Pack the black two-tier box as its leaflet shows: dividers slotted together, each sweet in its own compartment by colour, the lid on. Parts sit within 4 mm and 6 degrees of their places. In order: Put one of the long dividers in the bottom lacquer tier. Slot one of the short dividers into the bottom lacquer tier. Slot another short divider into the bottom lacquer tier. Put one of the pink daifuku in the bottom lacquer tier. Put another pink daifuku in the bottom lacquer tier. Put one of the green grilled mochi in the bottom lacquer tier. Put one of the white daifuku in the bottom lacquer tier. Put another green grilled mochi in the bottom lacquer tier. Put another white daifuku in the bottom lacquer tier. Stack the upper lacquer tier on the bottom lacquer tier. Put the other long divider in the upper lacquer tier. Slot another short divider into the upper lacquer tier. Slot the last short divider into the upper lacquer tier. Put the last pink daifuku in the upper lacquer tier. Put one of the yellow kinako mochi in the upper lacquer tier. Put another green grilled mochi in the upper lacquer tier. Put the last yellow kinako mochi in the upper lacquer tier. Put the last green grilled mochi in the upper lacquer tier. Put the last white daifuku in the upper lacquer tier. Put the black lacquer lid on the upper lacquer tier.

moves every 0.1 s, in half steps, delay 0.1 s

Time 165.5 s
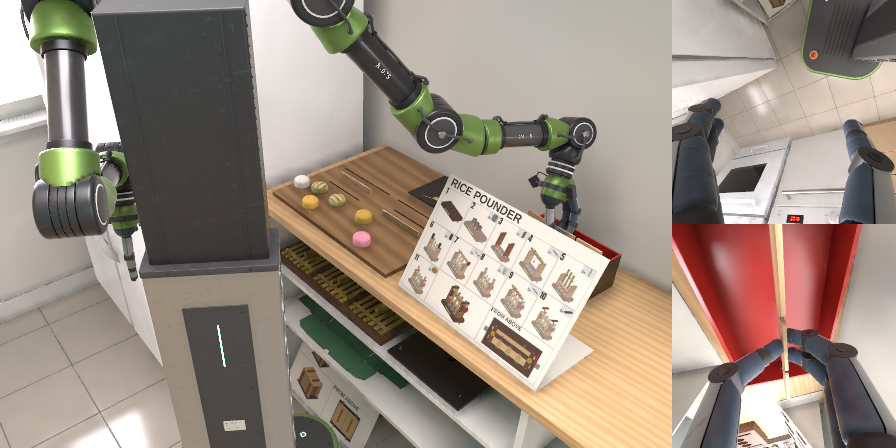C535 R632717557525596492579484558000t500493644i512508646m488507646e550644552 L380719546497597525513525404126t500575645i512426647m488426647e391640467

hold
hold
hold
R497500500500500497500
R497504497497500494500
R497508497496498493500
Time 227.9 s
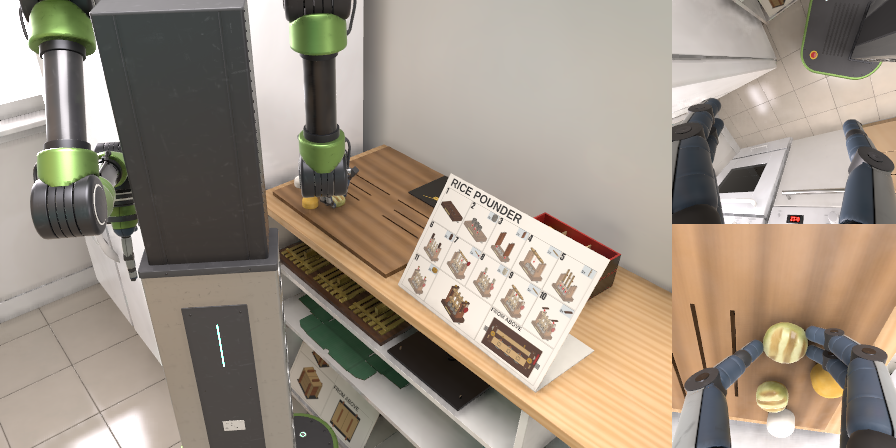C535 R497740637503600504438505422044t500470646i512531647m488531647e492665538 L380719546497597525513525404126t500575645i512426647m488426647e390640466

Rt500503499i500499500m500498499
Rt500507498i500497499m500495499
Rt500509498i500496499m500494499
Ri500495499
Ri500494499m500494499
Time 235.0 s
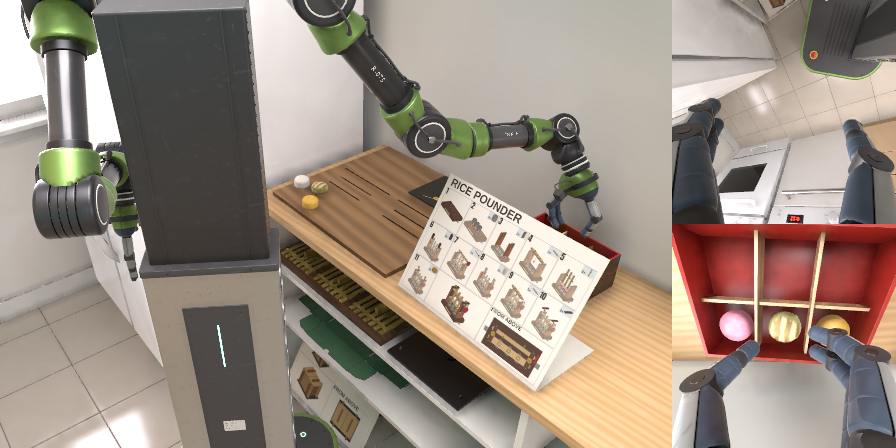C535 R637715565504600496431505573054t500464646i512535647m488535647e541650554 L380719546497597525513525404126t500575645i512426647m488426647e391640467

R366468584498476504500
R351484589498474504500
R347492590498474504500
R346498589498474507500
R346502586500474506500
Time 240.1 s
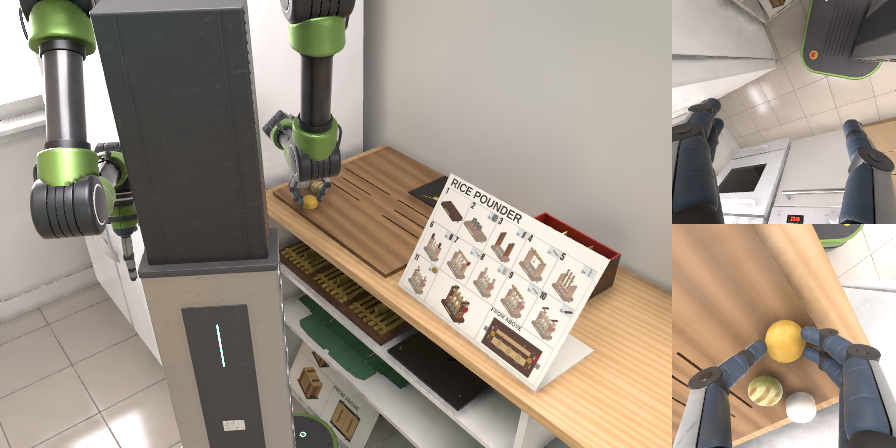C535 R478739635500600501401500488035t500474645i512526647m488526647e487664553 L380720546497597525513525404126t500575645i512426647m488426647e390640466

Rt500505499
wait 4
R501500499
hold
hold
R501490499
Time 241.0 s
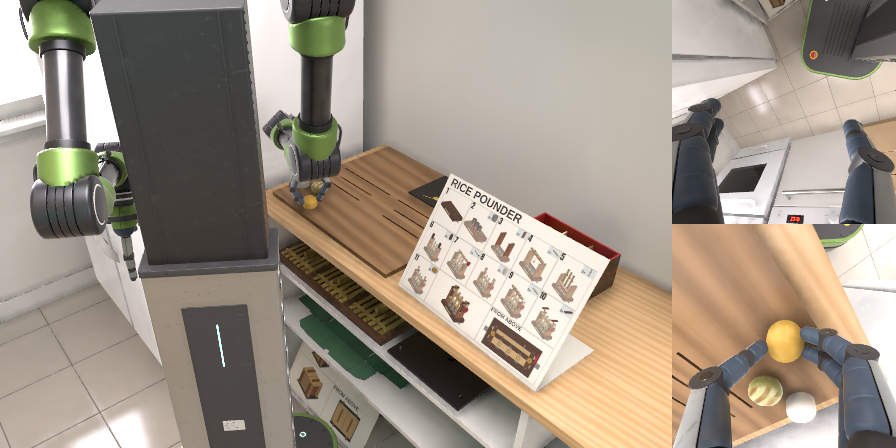C535 R478739635500600501401500488033t500475645i512525647m488525647e487664553 L380719546497597525513525404126t500575645i512426647m488426647e390640466

R501478499
R509458498500502500500
R522444491500506500500
R556436481497518500500
R594438469497528500500
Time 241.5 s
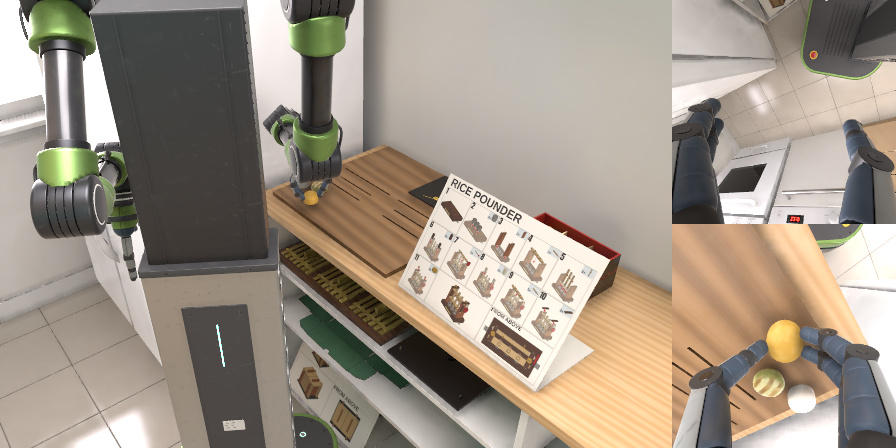C535 R480733634500600501400500490033t500475645i512525647m488525647e488664551 L380720546497597524513525404126t500575645i512426647m488426647e390640466

R625444459494538500500
R644452450494544500500t500506499i500494499m500495499
R651458446496548498500
R657462444496550498500
R658464442494550497500m500495499
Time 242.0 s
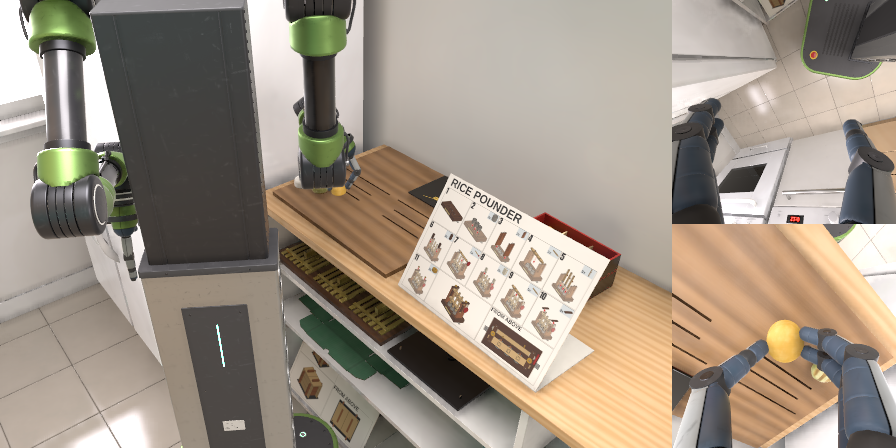C535 R505723626499600498402499517032t500475645i512524647m488525647e492665544 L380719546497597525513525404126t500575645i512426647m488426647e390640466

R658466442494550497500
R658468442494550497500
R658468442494550497500
R660470438494548497500
R659472434494548497500
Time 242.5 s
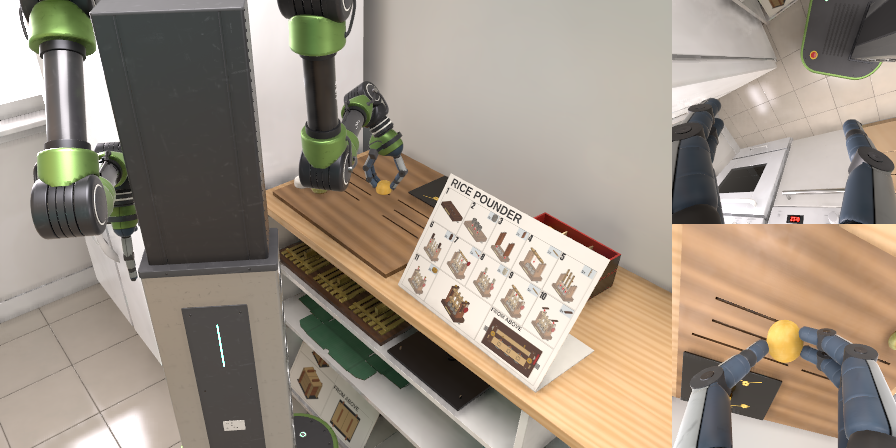C535 R536716615498600495413501549031t500476645i512524647m488524647e495665546 L380719546497597525513525404126t500575645i512426647m488426647e390640466

R658474432494548497500
R656476428494548497500
R655478424494546497500
R653480418496546496500
R649482411497546497500
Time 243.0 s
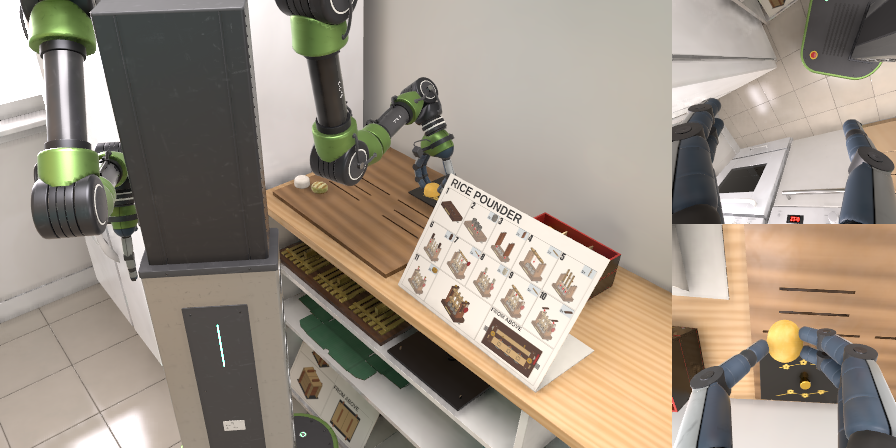C535 R567712602497600493433503574031t500476645i512524647m488524647e504663553 L380719546497597525513525404126t500575645i512426647m488426647e390640466

R645482406497544497500
R639484398499544496500
R634488392499542496500
R630494384502542496500
R623498380503542494500
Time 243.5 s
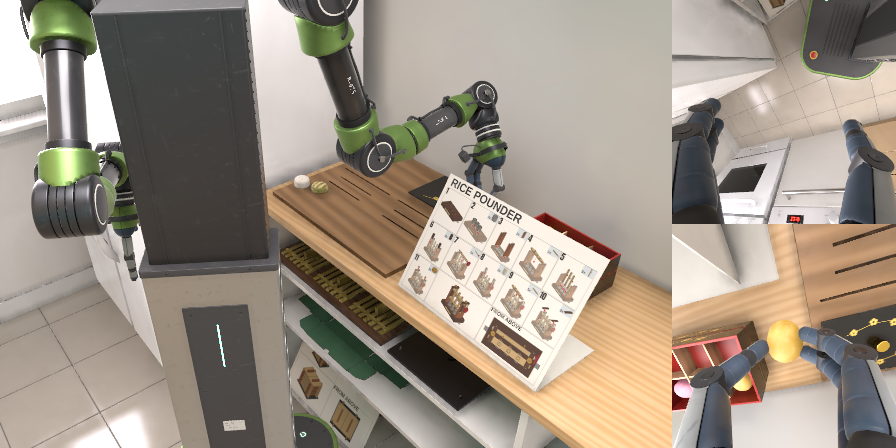C535 R595709583496600493458504591031t500476645i512524647m488524647e520659555 L380719546497597525513525404126t500575645i512426647m488426647e390640466

R618504374503540494500
R612510371503538494500
R610518368503538494500
R605524369505536493500
R598528376505534493500
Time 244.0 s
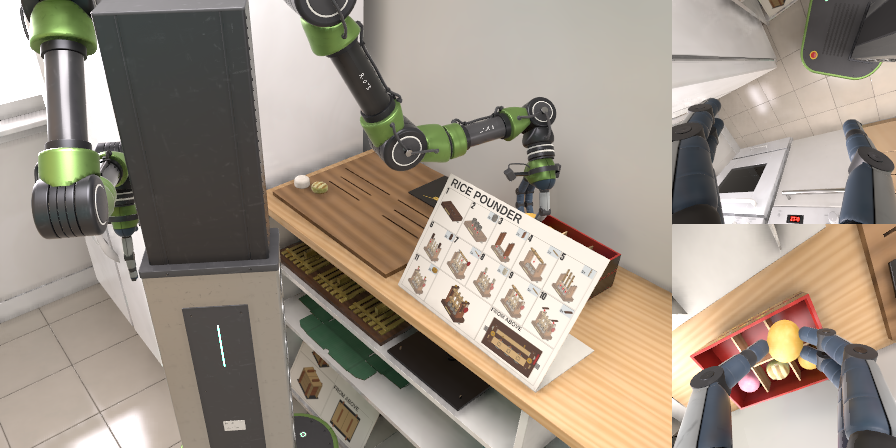C535 R619711558497600497484503599031t500476645i512524647m488524647e537652551 L380719546497597525513525404126t500575645i512426647m488426647e390640466

R589530387505532493500
R572526407503526494500
R553520430502520496500
R530512456
R512506478500506497500
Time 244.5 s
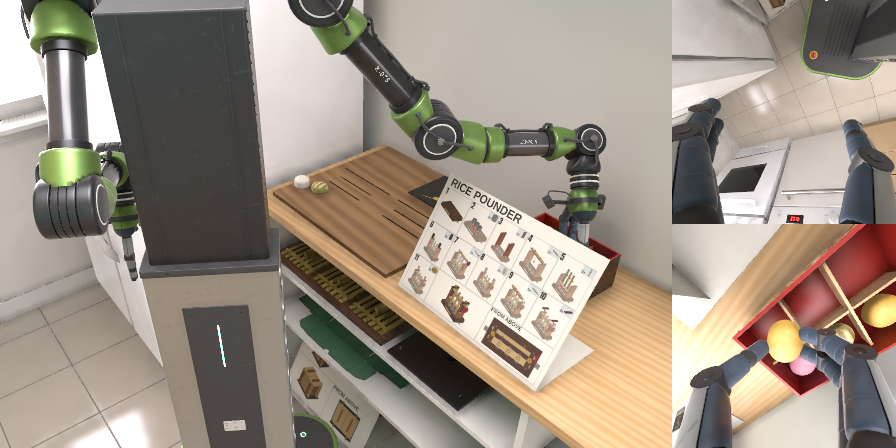C535 R635717539499600500503500600031t500476645i512524647m488524647e552643546 L380719546497597525513525404126t500575645i512426647m488426647e391640467

hold
R499498499
hold
hold
hold
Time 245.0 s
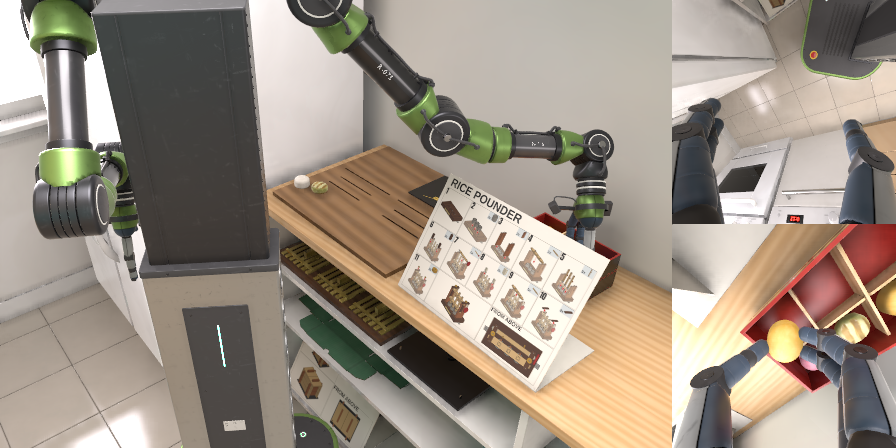C535 R636718537501600500505500600031t500476645i512524647m488524647e553642545 L380719546497597525513525404126t500575645i512426647m488426647e391640467

hold
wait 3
R496510501
R494522500
R494534500
R494538500
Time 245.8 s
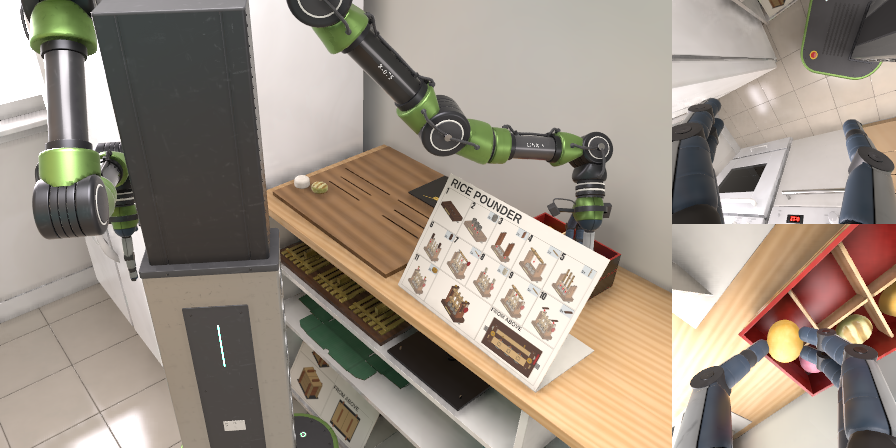C535 R635721537500600500505500600031t500476645i512524647m488524647e553642545 L380719546497597525513525404126t500575645i512426647m488426647e391640467

R494536500
R494532500t500503499i500496498m500497499
Rt500501500i500499500m500499500
R497510500t500499500i500501500m500501500
Rt500498500i500503500m500503500
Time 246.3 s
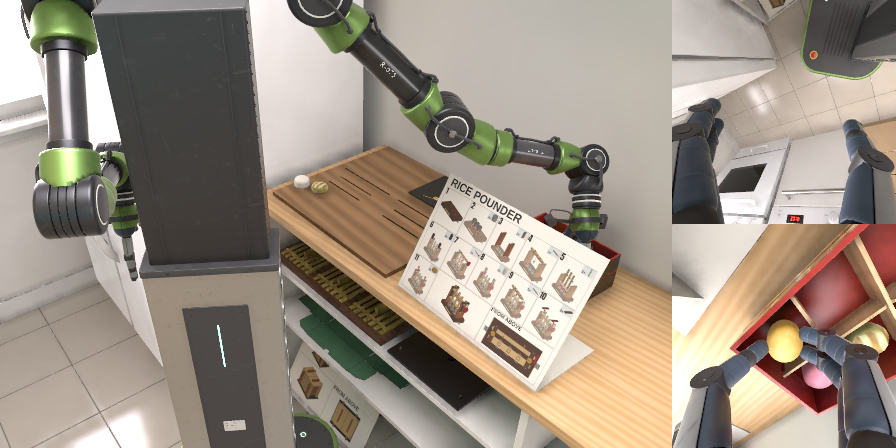C535 R635726537500600500505500600032t500475645i512524647m488524647e555640545 L380719546497597525513525404126t500575645i512426647m488426647e391640467

Ri500502500
hold
Rt500499500i500501500
hold
hold
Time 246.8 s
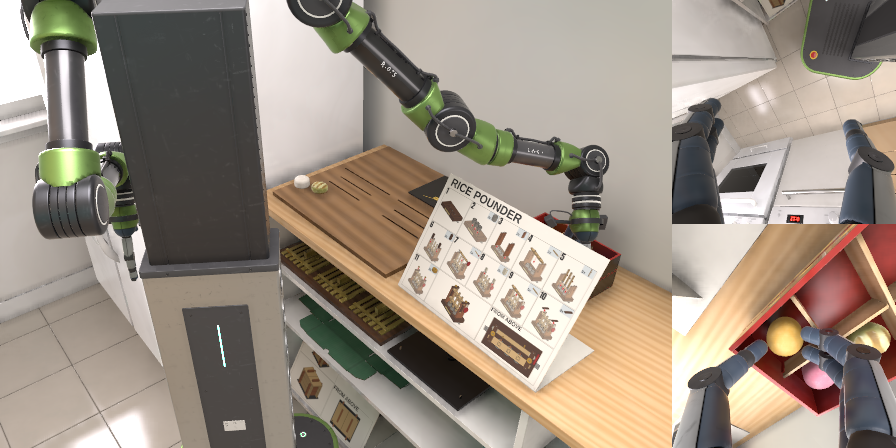C535 R635727537501600500505500600036t500473645i512526647m488527647e556640546 L380719546497597525513525404126t500575645i512426647m488426647e391640467

R497488500
R497474500t500495500i500504500m500504500
R499452501t500490500i500509500m500509500
R492436510500498500500t500491500
R471432540499486501500
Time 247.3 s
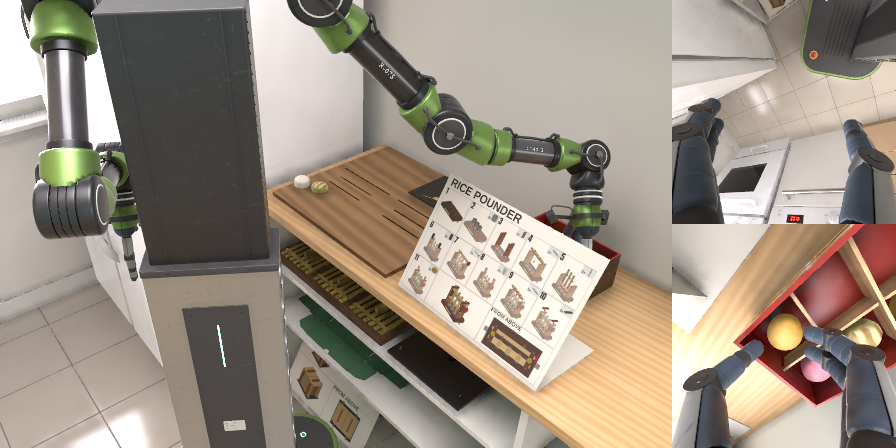C535 R635721537501600500505500600050t500465645i512533647m488533647e553642545 L380719546497597525513525404126t500575645i512426647m488426647e391640467

R445438577497474503500
R418456609496462504500
R400472628493456504500
R387484635493454504500
R382492635494452505500
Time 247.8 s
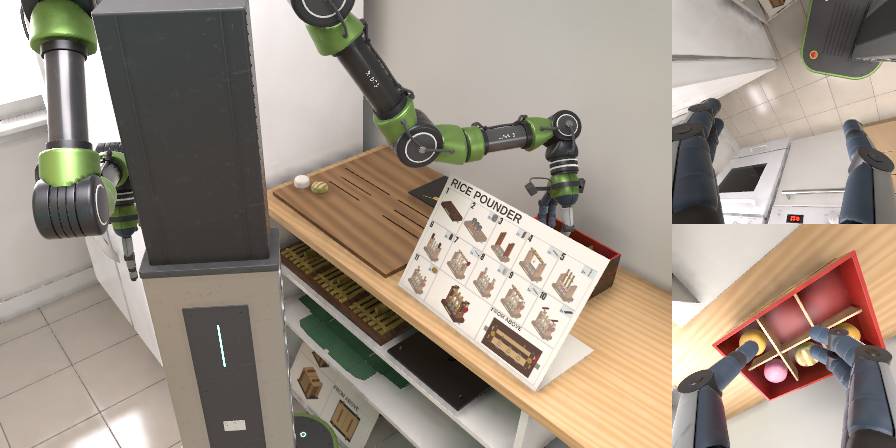C535 R621712557499600497482503598055t500463645i512535647m488535647e535653551 L380719546497597525513525404126t500575645i512426647m488426647e391640467

R379496632496452504500
R378500627497452506500
R376502626498452504500
R372504624498452504500
R370506621500452503500
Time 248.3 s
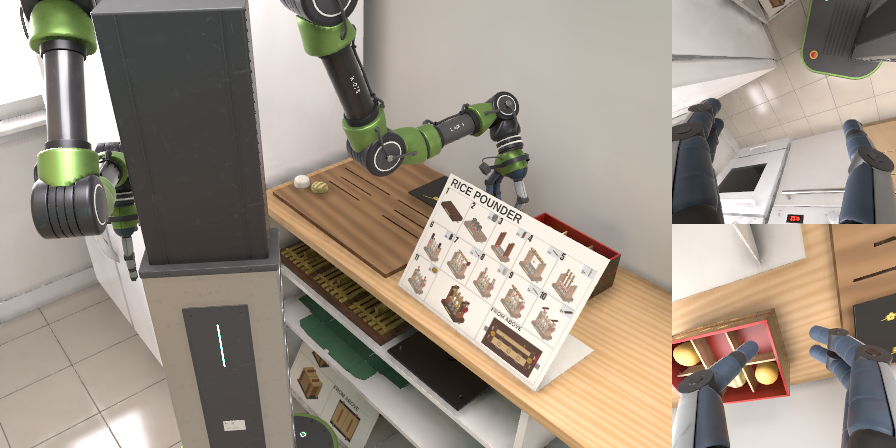C535 R597712583499600493451505587055t500463645i512535647m488535647e517660555 L380719546497597525513525404126t500575645i512426647m488426647e390640466

R367510618500452503500
R366512614501450501500
R363514611501450501500
R358514605503448500500
R355516602503448500500
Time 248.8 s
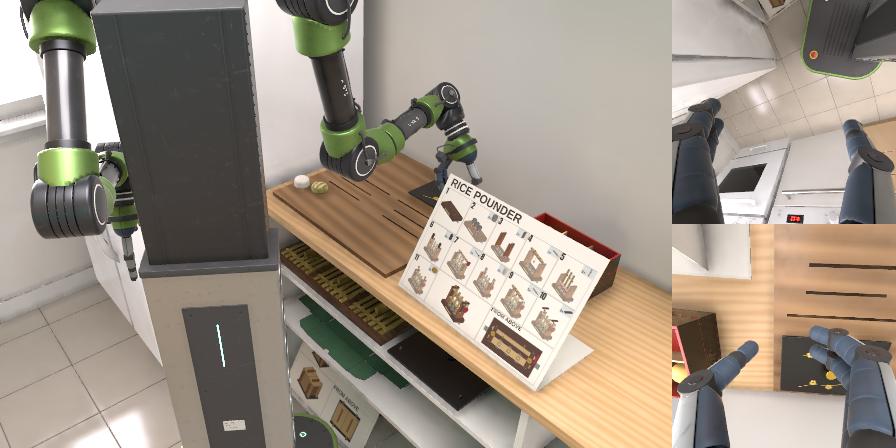C535 R573714603500600492427505568055t500463645i512535647m488535647e506663554 L380719546497597525513525404126t500575645i512426647m488426647e390640466

R352518596504448502500
R350520593504448502500
R350522591504446502500
R347524588504446502500
R346526586504446502500
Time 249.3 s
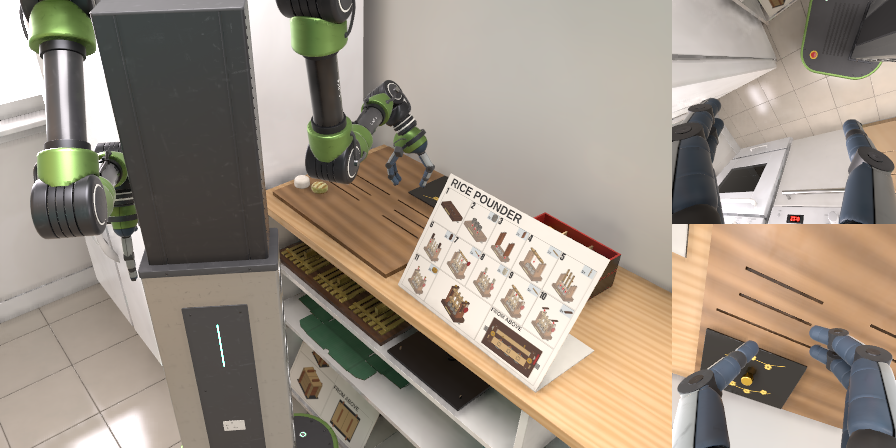C535 R544718622503600494407505538055t500463645i512535647m488535647e497664551 L380719546497597525513525404126t500575645i512426647m488426647e390640466

R346526586504446502500
R347528585504446502500
R347530585504446502500
R347536585504446502500
R349540583504446502500
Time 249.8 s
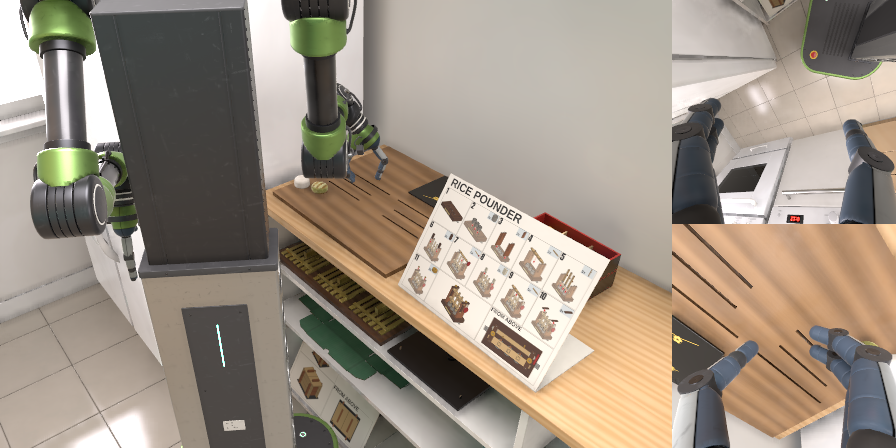C535 R514724639505600497400505502055t500463645i512535647m488535647e493663554 L380719546497597525513525404126t500575645i512426647m488426647e390640466

R358542578504448502500
R369542573504452502500
R394538559503460500500
R420532546503468500500
R451520526
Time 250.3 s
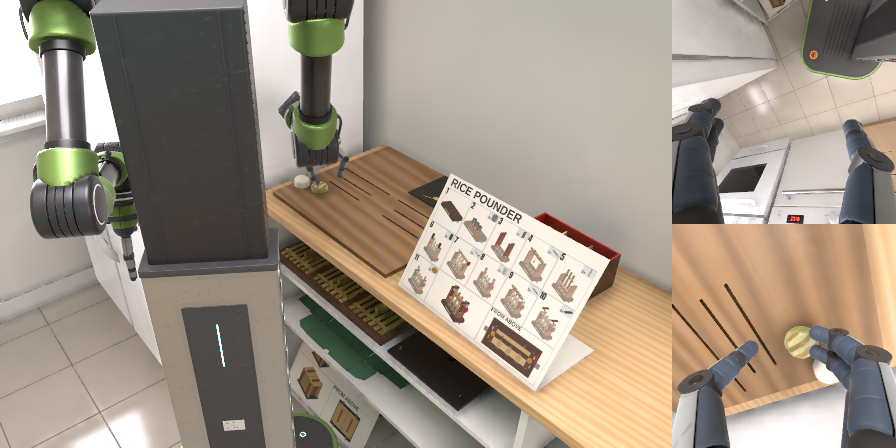C535 R489732654506600500405506469055t500463645i512535647m488535647e487661564 L380720546497597524513525404126t500575645i512426647m488426647e390640466

R474510513
hold
R497500500501498501500
hold
R501500499
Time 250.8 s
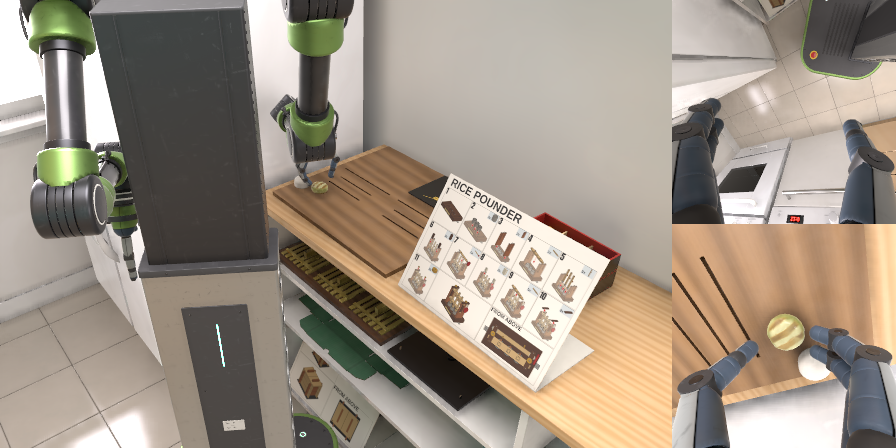C535 R484734656505600502407506463055t500463645i512535647m488535647e485660567 L380720546497597525513525404126t500575645i512426647m488426647e390640466

hold
R501502499
R502514496
R500526494
R500534494
R502534496
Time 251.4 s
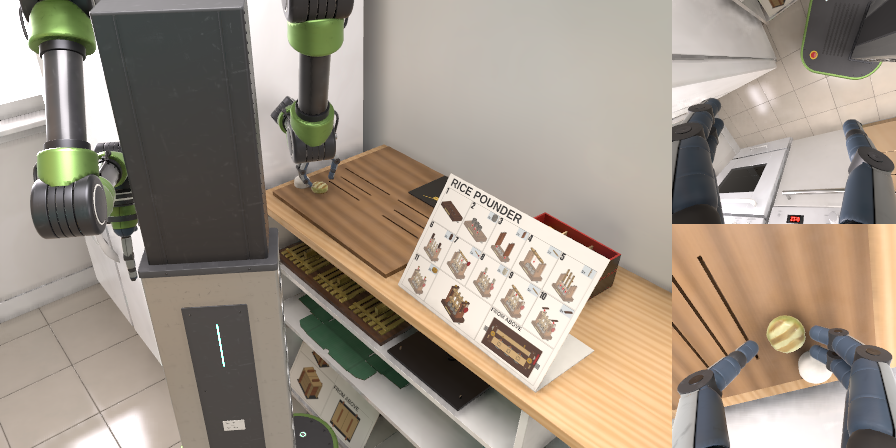C535 R484736656505600502407505463055t500463645i512535647m488535647e485660568 L380720546497597525513525404126t500575645i512426647m488426647e390640466

R502524496
hold
hold
Rt500504500i500496500m500496500
Rt500505500i500495500m500495500
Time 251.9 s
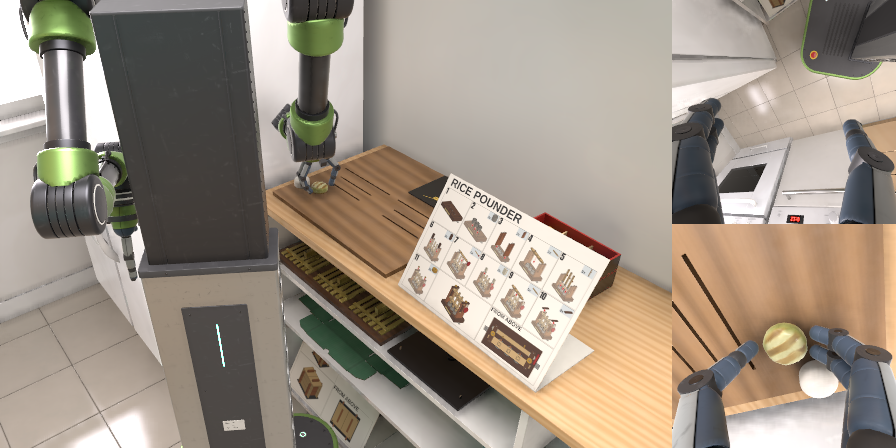C535 R484740656505600502407505463055t500463645i512535647m488535647e485660568 L380720546497597524513525404126t500575645i512426647m488426647e390640466

Ri500495500m500495500
Rt500505500i500495500m500495500
Rt500505500i500495500m500495500
Rt500505500i500495500m500495500
Rt500501500i500499500m500499500
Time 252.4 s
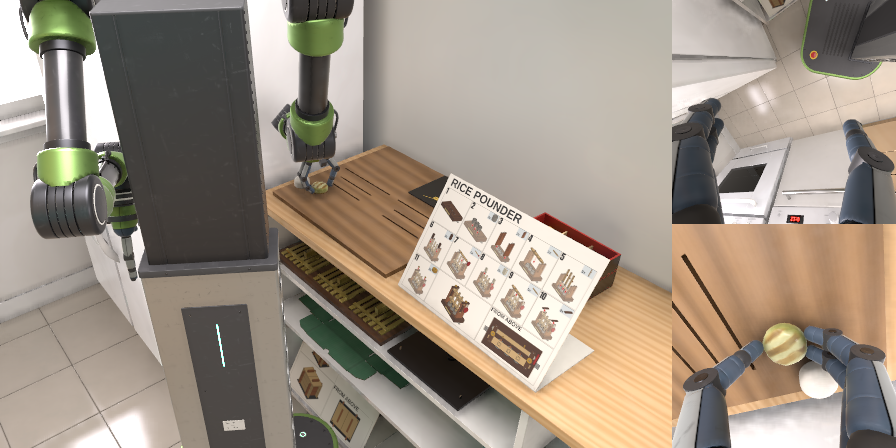C535 R484740655505600502407506463042t500470646i512528647m488529647e485660568 L380720546497597524513525404126t500575645i512426647m488426647e390640466

Rt500503499i500498499m500497499
Rt500507498i500495498m500495498
Ri500495499m500495499
Rm500495499
R500498500
Ri500495499m500495499
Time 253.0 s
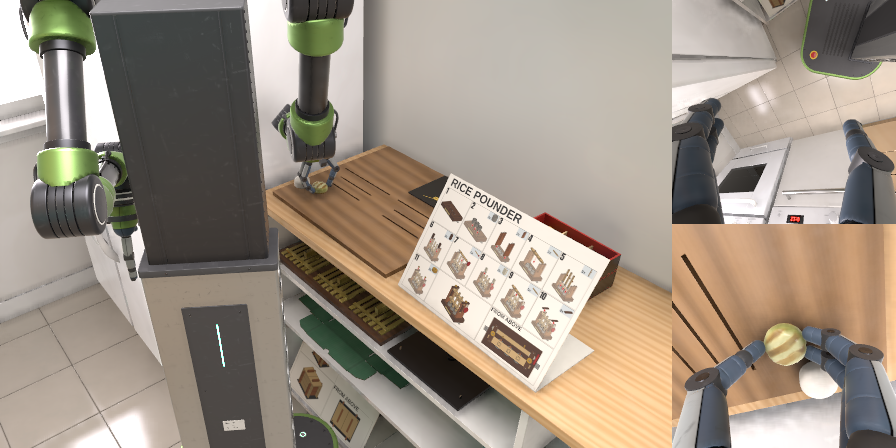C535 R484740656505600502407506463039t500472645i512527646m488528646e485660568 L380720546497597524513525404126t500575645i512426647m488426647e390640466

hold
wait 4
R502500496
hold
hold
R501498499
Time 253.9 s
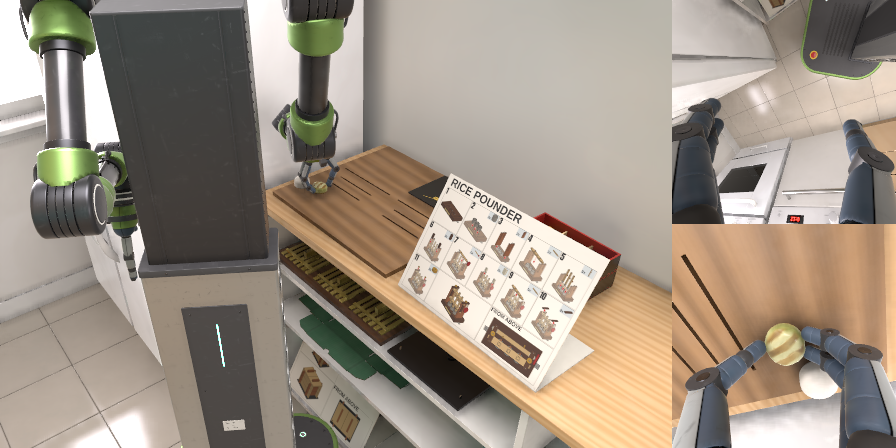C535 R484740655505600502407506463037t500473645i512526646m488527646e485660568 L380720546497597524513525404126t500575645i512426647m488426647e390640466

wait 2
R500488500
R500478497
R506460495
R516446488500502503500
R547438471500506506500
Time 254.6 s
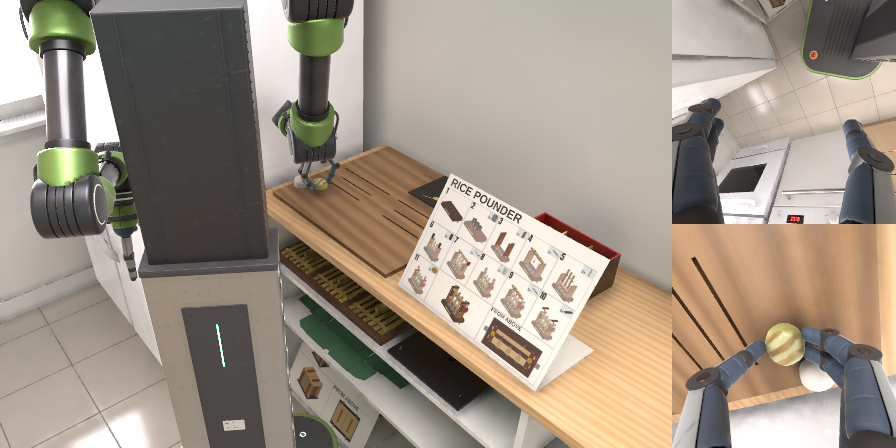C535 R485735655505600502407505463037t500473645i512526646m488527646e485660566 L380720546497597524513525404126t500575645i512426647m488426647e390640466

R580440451498510507500
R611446432497514508500
R628454421497516511500
R636462414497516511500
R639466412497516511500
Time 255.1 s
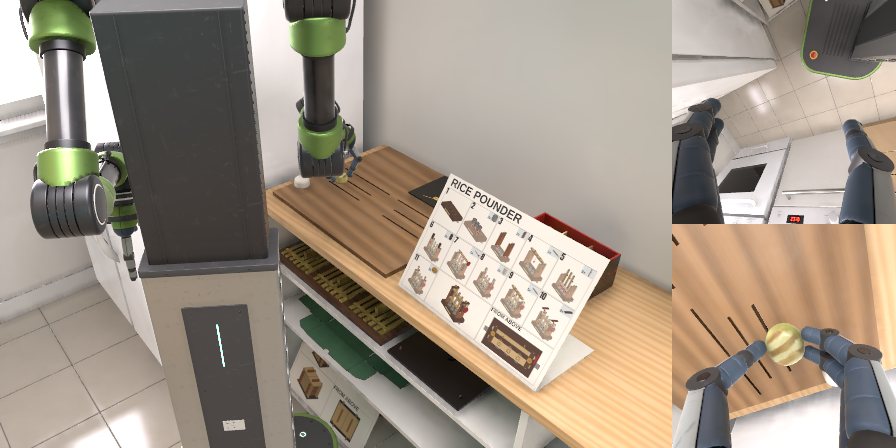C535 R503726645499600500404499471037t500473645i512526646m488527646e490663555 L380720546497597524513525404126t500575645i512426647m488426647e390640466

R640470410497516508500
R640470410497516508500
R640472410497518508500
R640474410497518508500
R640476410497518508500
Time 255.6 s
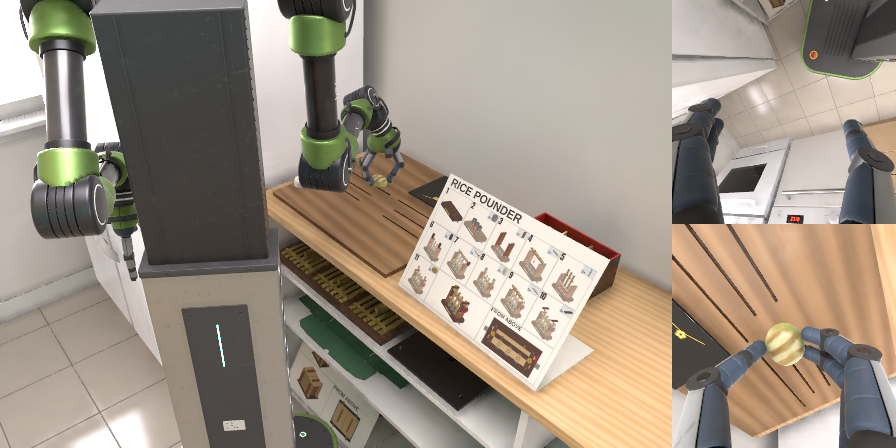C535 R533720626491600499402491483036t500473645i512526646m488527646e493665542 L380719546497597525513525404126t500575645i512426647m488426647e390640466

R640476410497518508500
R640478408497518508500
R640478408498516507500
R640480405498516507500
R639482403498516507500
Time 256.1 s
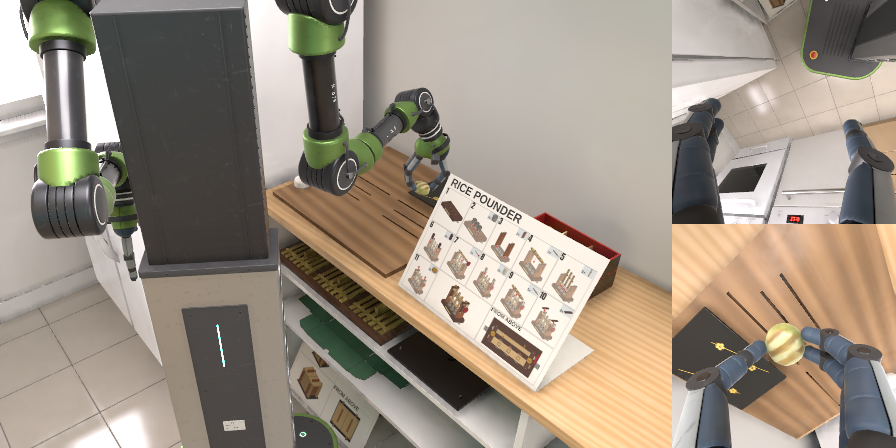C535 R558716610484599499401484494036t500473645i512526646m488527646e495665542 L380719546497597525513525404126t500575645i512426647m488426647e390640466

R638486402498516507500
R638488402500516508500
R636492400500516508500
R635496399500516508500
R634504397500516506500
